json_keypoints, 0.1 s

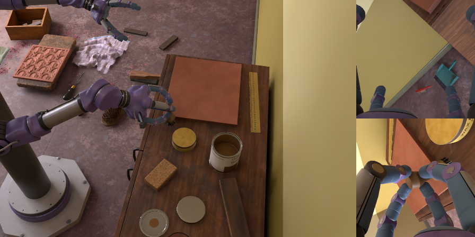R 694 -238 917, 81 8 -57, -47 66 -58, 28, tips 0 -24 179, 22 0 179, 0 24 179, -26 1 180. L 634 317 903, 82 -47 -32, -51 -86 -6, 195, tips 0 110 179, 110 0 179, 0 -110 179, -110 0 179. Camera 521 -1077 1960, 15 59 -79, 97 -23 1
{"right": {"points": [595.9, -247.2, 986.0, 705.0, -253.8, 930.9, 682.4, -222.2, 903.2], "thumb": [0.0, -23.6, 179.2], "index": [21.7, -0.4, 178.8], "middle": [0.3, 23.6, 179.4], "ring": [-25.8, 1.2, 179.5]}, "left": {"points": [534.6, 372.7, 941.3, 578.7, 224.2, 896.5, 688.3, 409.3, 908.8], "thumb": [0.0, 109.8, 178.8], "index": [109.9, 0.0, 178.8], "middle": [0.1, -109.9, 178.8], "ring": [-109.9, 0.0, 178.8]}}

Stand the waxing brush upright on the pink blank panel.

{"right": {"points": [630.6, -225.4, 999.9, 735.8, -221.0, 939.9, 718.9, -200.1, 920.9], "thumb": [0.0, -12.1, 174.2], "index": [8.2, 0.6, 171.8], "middle": [-0.7, 8.1, 171.4], "ring": [-9.3, -1.8, 171.5]}, "left": {"points": [534.8, 372.8, 941.2, 578.8, 224.3, 896.4, 688.4, 409.3, 908.6]}}
